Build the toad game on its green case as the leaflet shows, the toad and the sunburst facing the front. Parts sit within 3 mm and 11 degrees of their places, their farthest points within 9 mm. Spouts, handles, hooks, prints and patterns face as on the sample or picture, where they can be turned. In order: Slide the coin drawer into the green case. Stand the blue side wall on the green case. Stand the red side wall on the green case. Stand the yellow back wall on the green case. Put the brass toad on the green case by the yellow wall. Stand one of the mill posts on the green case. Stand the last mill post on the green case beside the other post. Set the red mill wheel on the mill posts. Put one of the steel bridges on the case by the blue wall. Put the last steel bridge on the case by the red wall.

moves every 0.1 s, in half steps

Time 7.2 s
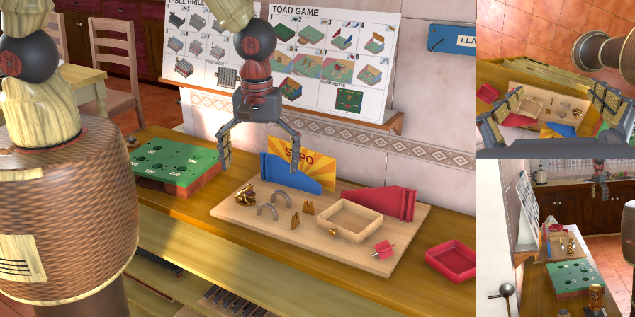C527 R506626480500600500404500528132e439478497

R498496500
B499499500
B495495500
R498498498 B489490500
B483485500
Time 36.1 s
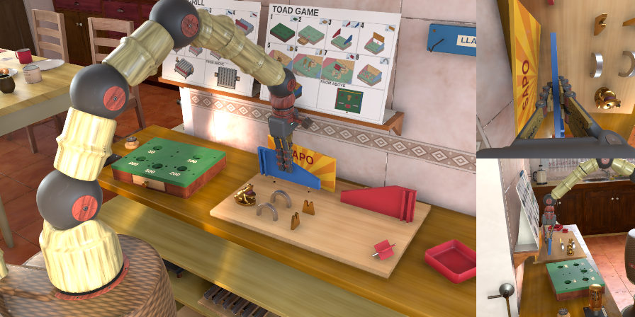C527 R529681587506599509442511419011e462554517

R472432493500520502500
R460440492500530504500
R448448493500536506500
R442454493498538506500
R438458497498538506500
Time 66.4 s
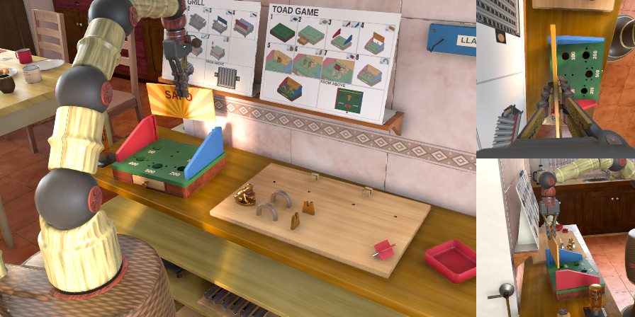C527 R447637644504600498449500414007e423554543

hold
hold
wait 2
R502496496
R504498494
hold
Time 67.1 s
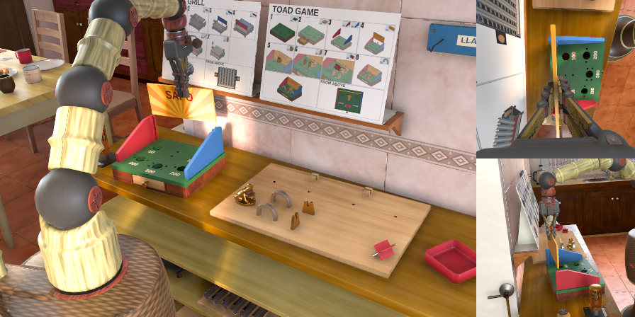C527 R448637644504600498449500414007e424554543

hold
hold
R498506498
R498516498498498502500
R496518498
R496514500
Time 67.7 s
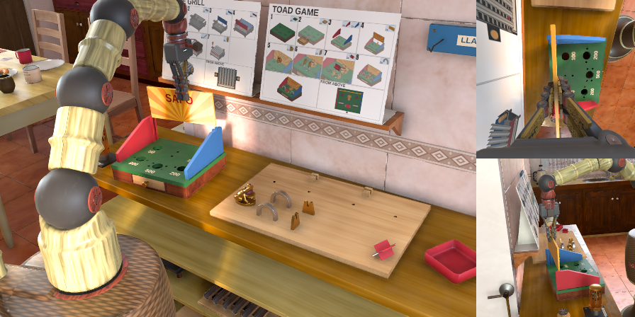C527 R447640644503600497450499413007e424556544

R496512498
R502514496502500502500
R506522494504500506500
R506536494504500506500
R506554494
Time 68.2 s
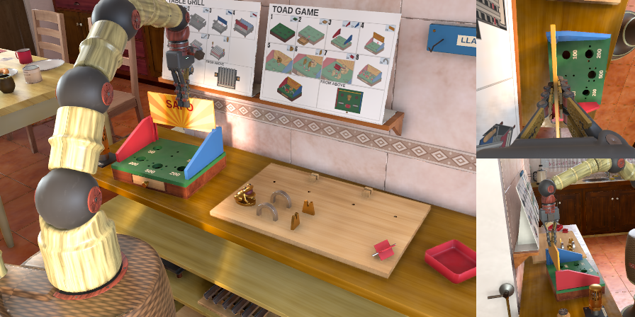C527 R447647644500600499450499413007e425557544

R502564496502500502500
R500564496
R500556496
R502538498
R500524496
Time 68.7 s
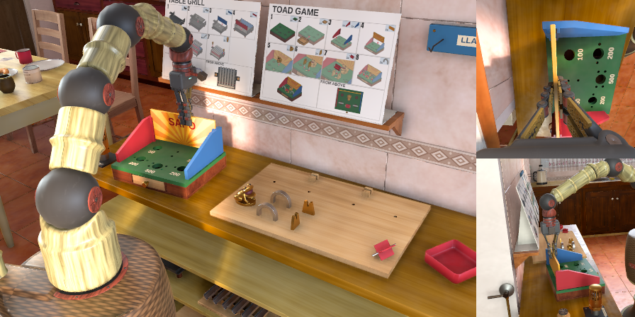C527 R448664644499600499450499413007e426561547

R500510496
hold
hold
R502500498500500500512
hold
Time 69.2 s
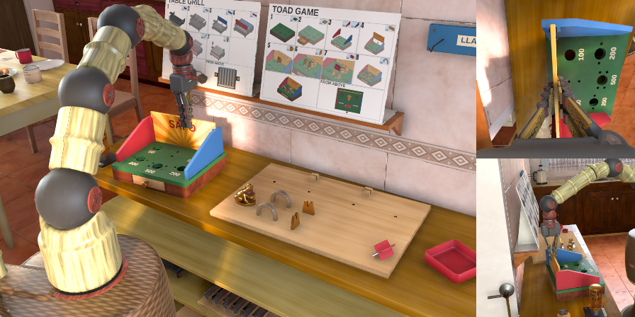C527 R447665644499600500450499413007e426562547

hold
hold
hold
hold
R500494496
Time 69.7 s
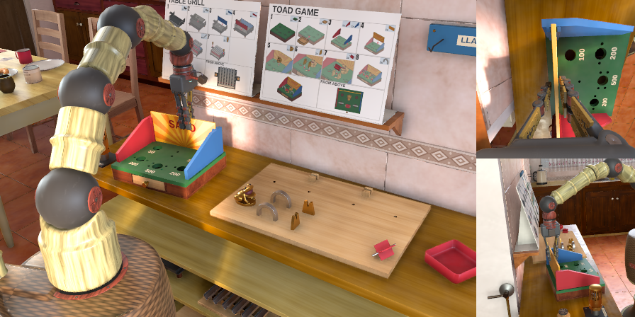C527 R448666644500600500450499413019e426562547

hold
hold
hold
R502494498500500500540
R502484496500500500540
R502472496500500500540
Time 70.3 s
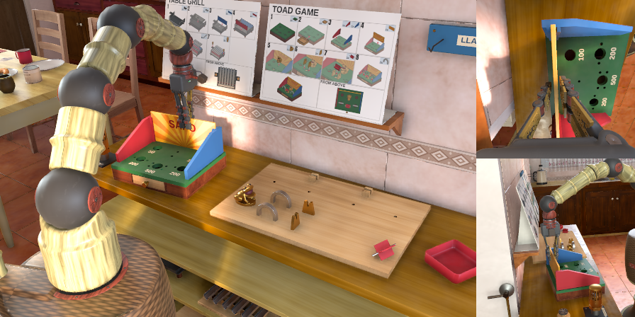C527 R448665644500600499450499413019e426562547

R502454496500500500540
R502440492500500500540
R509440476500500500540
R516450453500502502540
R528464425500502502538
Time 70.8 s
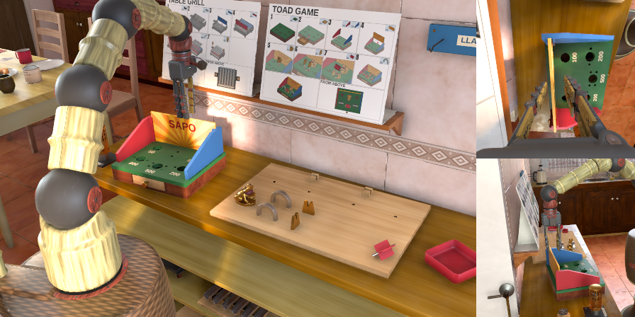C527 R449652640499600500450499414045e426554540

R539476406500502500500
R545490398
R551502401500504500500
R553514405
R555522407498504500500
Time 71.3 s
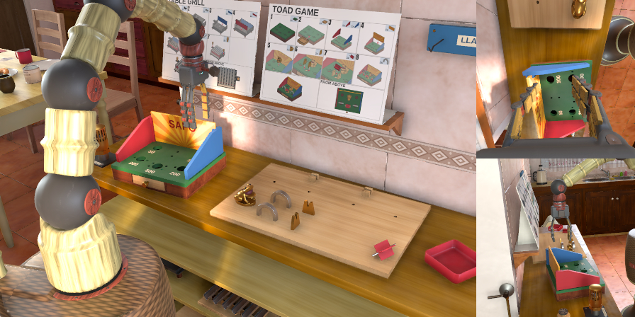C527 R461651614499600501447500415074e429541522

R557526409
R559528409498502498500
R559530411500504498500
R561532413
R561536415500504500500
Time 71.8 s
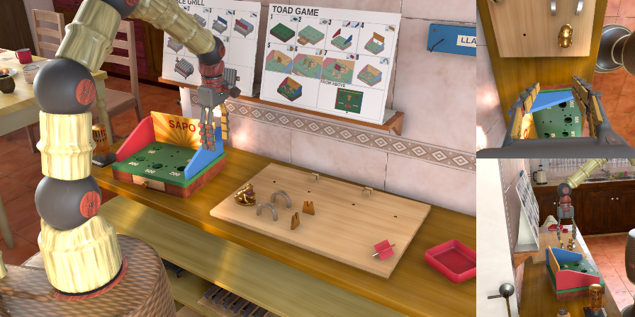C527 R477660590500600501445501417074e434537510

R562538419
R560540423498502498500
R554540431498502498500
R541542446
R528540465500502498500
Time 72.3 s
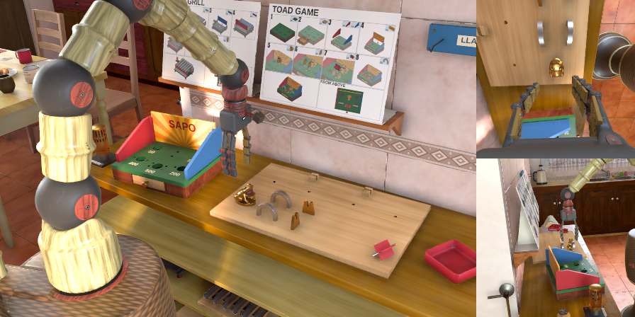C527 R492672571499600501443501418074e441538505

R511532483
R500522494
hold
hold
hold
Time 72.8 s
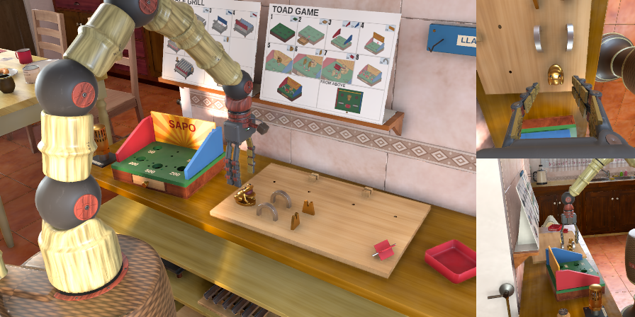C527 R494677569500600501443501418074e443540506

hold
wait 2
R496498500
R496498502
hold
hold
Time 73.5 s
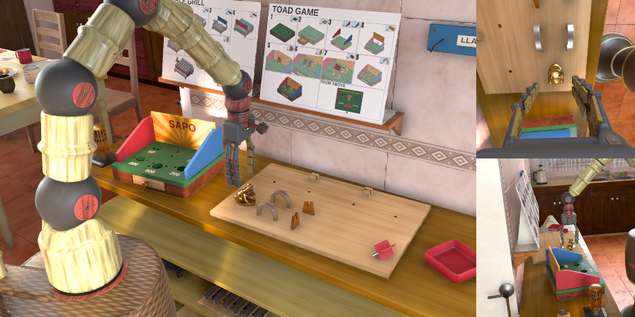C527 R494677569500600501443501418074e443540507

R498496498
hold
R498504498
R498522498
R498540498
R498550500
R498550498
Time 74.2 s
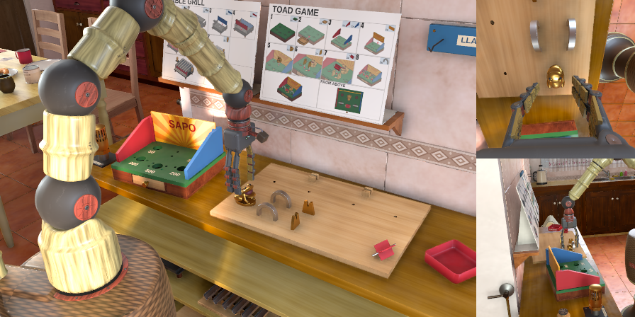C527 R494685569500600501443501418074e446544510

R498546498
R496538498
R496528498
R498514500
R498504498
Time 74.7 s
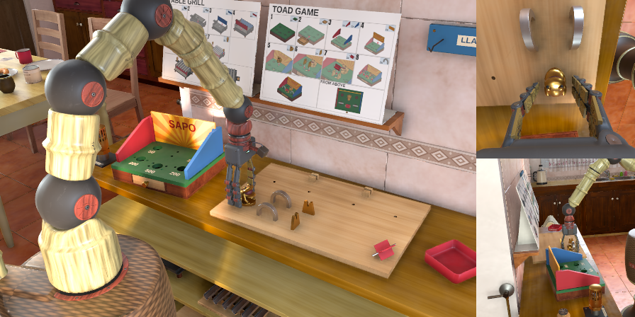C527 R494695569500600501443501418074e449548514

hold
R498496498
hold
R498496500500500500460
R498498500500500500460
R498498498500500500460
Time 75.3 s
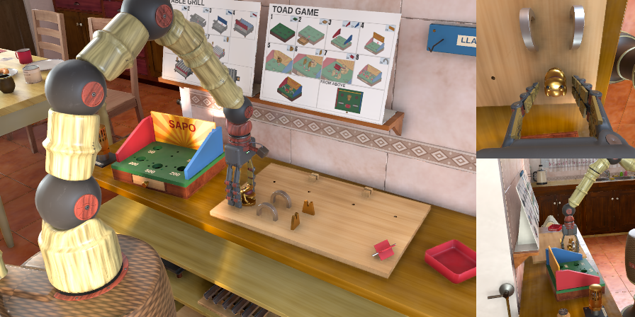C527 R494695569500600501443501418074e449549514

hold
R498496498500500500460
R498496500500498500460
R498496500500498500460
R498498498500500500460
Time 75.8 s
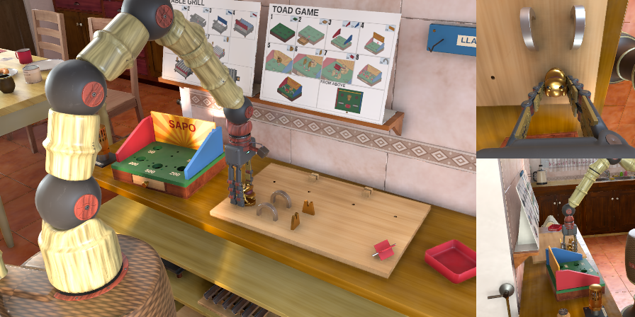C527 R494696569500600501443501418049e449549514

R498498498500500500490
R498498498500500500490
R498498498500500500490
hold
hold
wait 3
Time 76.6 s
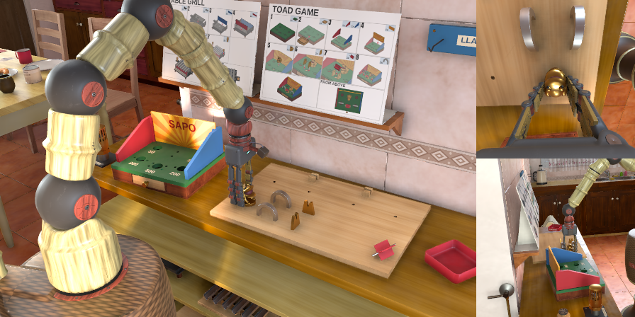C527 R494696569500600501443501418049e449549514

R498486498
R498470500
R496444504500504500500
R489424509500510498500
R477414521500520498500
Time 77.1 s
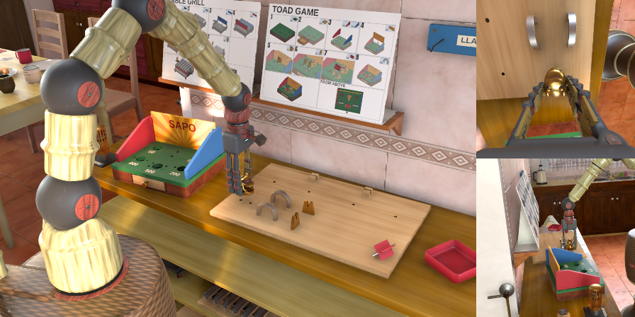C527 R492684571500600501439501421049e446544510

R464420532500530500500
R454430542500536500500
R448440545500538500500
R441442547500538500500
R437448547500538502500
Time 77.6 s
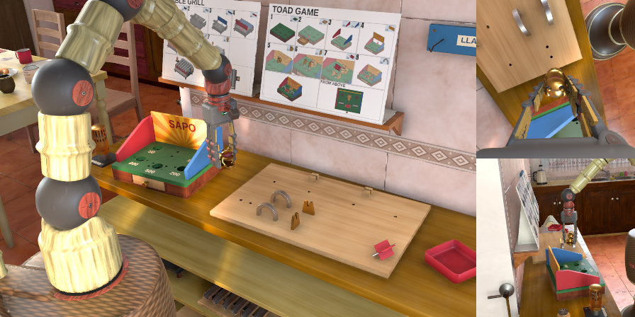C527 R481669581501600500418501443049e435537509

R435452547500538502500
R433456547502536500500
R431462546502536500500
R429466546500538502500
R429474550500538502500
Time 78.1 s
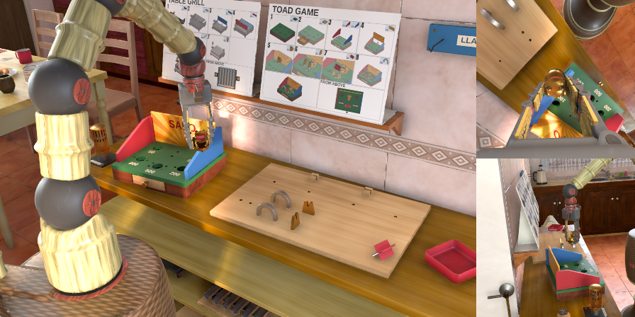C527 R460658596500600500402500479049e427535511

R431484554500538500500
R435494557502538500500
R439504561502538502500
R447516565502538502500
R454524570502536500500
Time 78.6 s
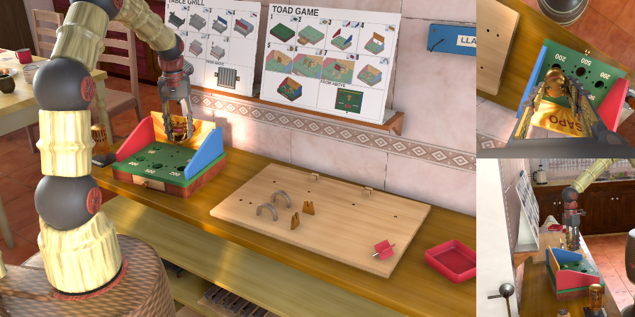C527 R444660613501600500401501515049e422540521

R462532568500536500500
R469538566502538500500
R475542565502536500500
R481542561502534500500
R485544549502526502500
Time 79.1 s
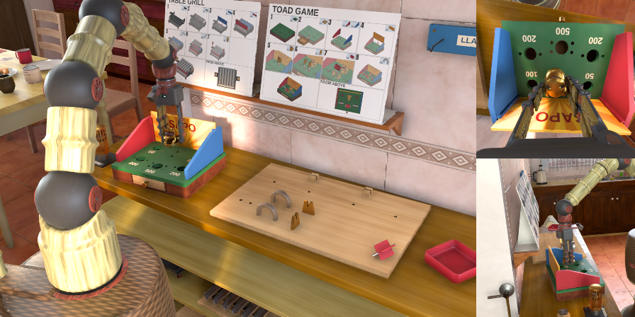C527 R435673631501600499411501546049e420553538

R492542536502516500500
R497530518
R502516504
R502504496
R502498496
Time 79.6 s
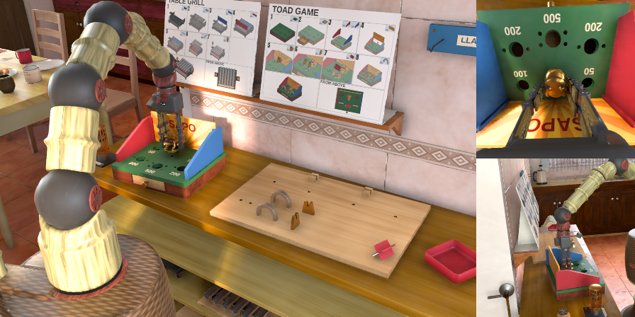C527 R435680635501600500413501550049e420559544

hold
hold
hold
hold
R504494496
R504494494
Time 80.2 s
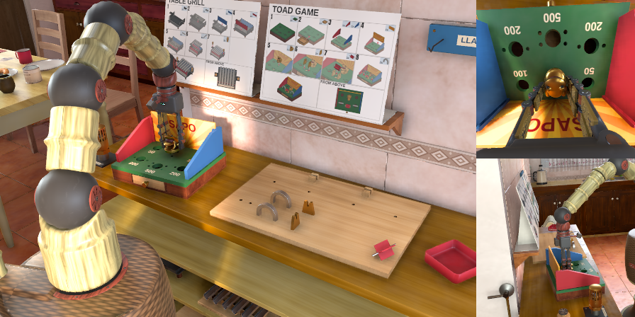C527 R435680635501600500413501550049e420559544

hold
R502492498
R502492498
hold
R502496498
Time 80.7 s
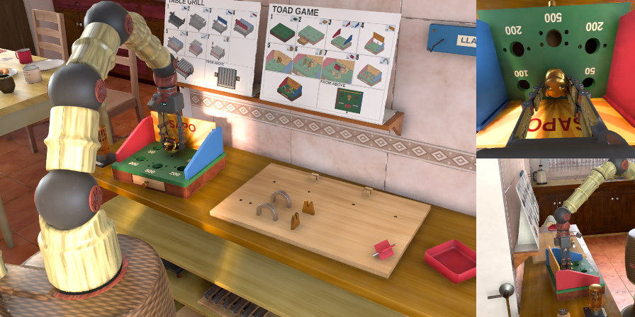C527 R435680635501600500413501550049e420559544

R502502500500500502500
R502508500
R502512498
R502514496
R500520494
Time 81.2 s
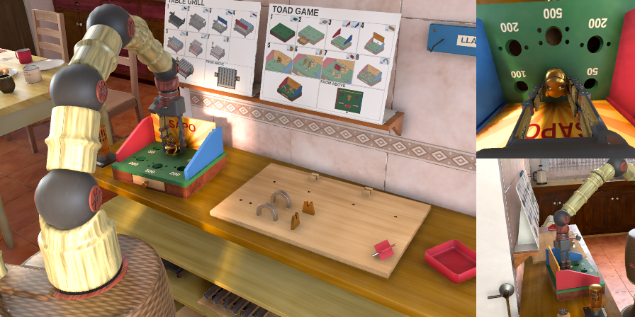C527 R435684635500600500413500550049e420561545

R500522494
hold
R500508496
R500498496
R500494498
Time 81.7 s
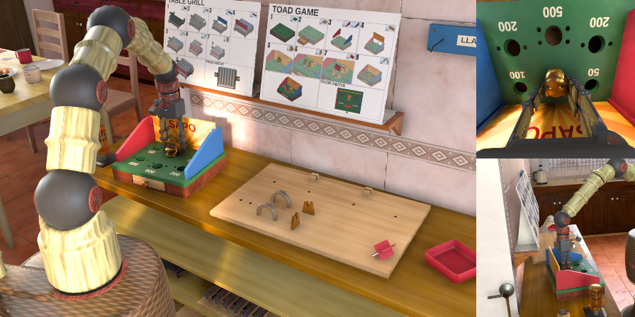C527 R435685635500600500413500550049e420562546

hold
hold
R502496498500500500512
hold
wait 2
R500496496
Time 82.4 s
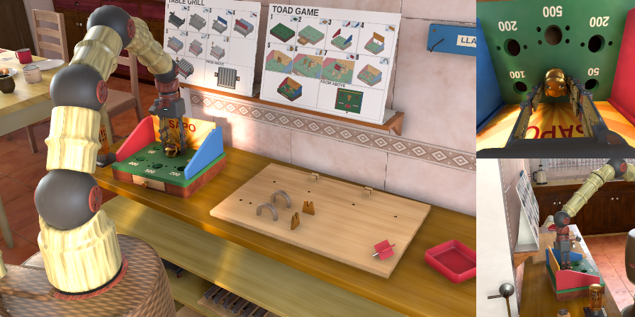C527 R435685636500600500413500550053e420562546

hold
hold
hold
R502484498
R502468498
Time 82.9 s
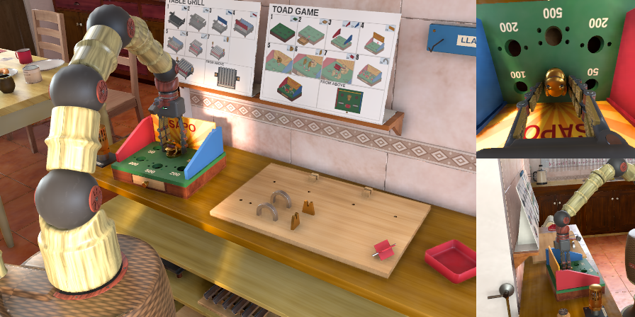C527 R435683636500600500413500550061e420561545

R502442498
R502424494
R509418490
R519428481
R542438464500496500500
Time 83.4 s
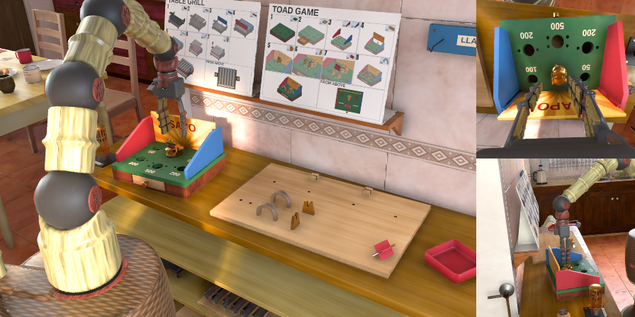C527 R437666634500600500413500550061e420553539

R563448443500488500500
R576460428500478502500
R582470424500468500500
R584482424498462500500
R584492424498462500500
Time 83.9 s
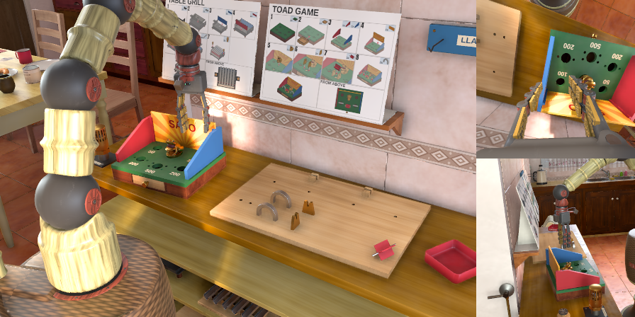C527 R459657614499600501403499525061e427543525

R584500422498462500500
R586504422500462498500
R586510424500462498500
R584516426500462498500
R584522426498462498500
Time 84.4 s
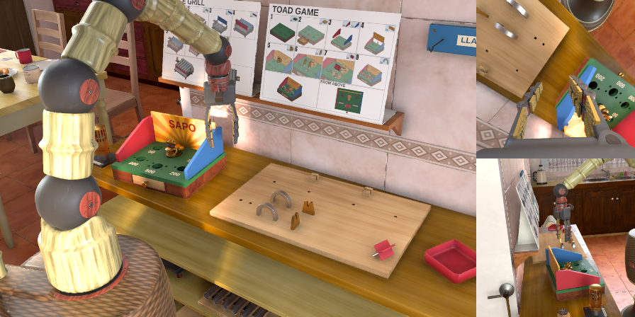C527 R480660596499600501400500493061e436539514

R584524430498462498500
R584526430498462500500
R584528430500462498500
R586528432500462498500
R584526432500462498500
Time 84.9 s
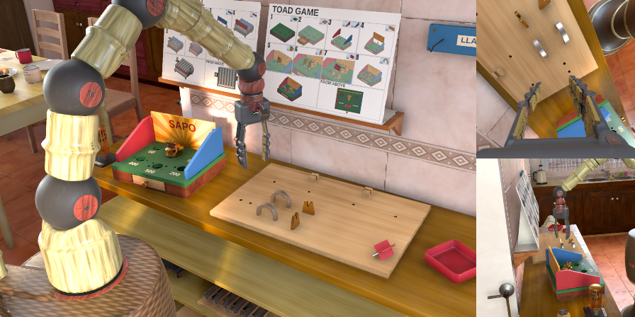C527 R506668575499600501411500455061e447541509

R586524434500462498500
R586524432500462498500
R586520432498462498500
R586518434498462498500
R581516438500466498500
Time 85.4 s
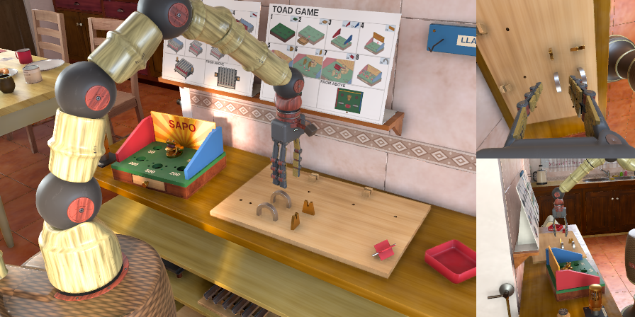C527 R529675557499600501432500427061e460546504

R573516444500470498500
R556518457500480496500
R536522470500490498500
R517520485
R504516494
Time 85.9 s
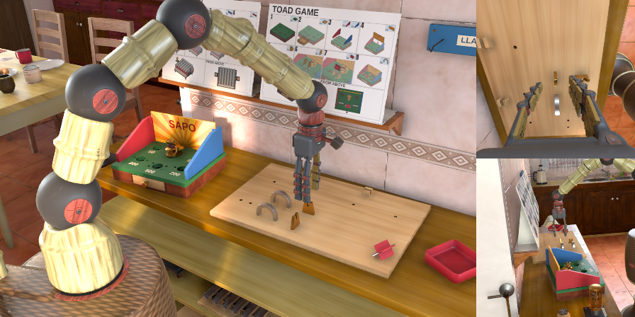C527 R541681548499600501442500419061e469551501

R498508500
R496500500
hold
hold
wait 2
R496498500
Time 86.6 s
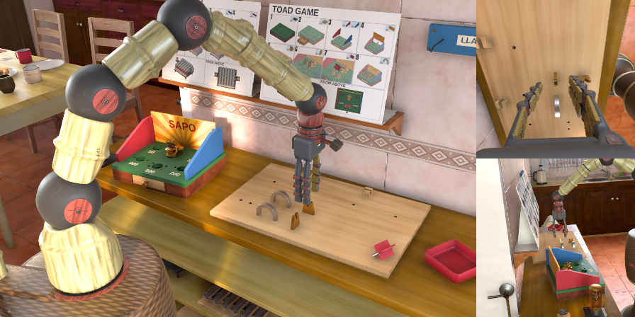C527 R541682548500600501442501419061e469552502

R494498500
R494496500
hold
hold
hold
R498514498500498498472
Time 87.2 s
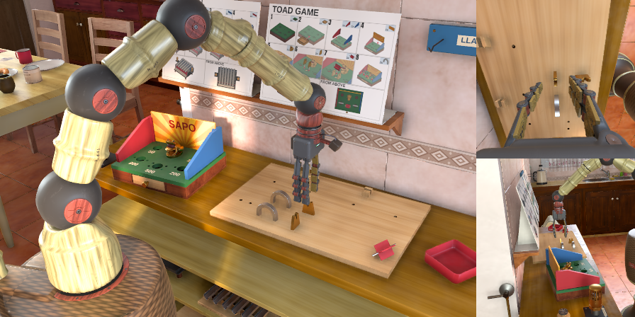C527 R540682549500600501442501419061e469552502

R498532498
R498542500
R498538500500500500500
R496530498
R496520498
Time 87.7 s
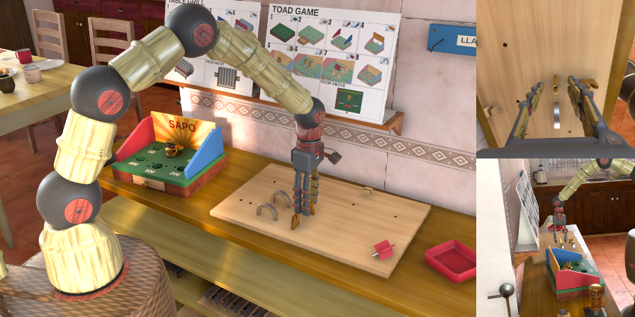C527 R540693549500600500443500418052e472556504

R498508498
hold
hold
hold
R498496500500500500467
hold
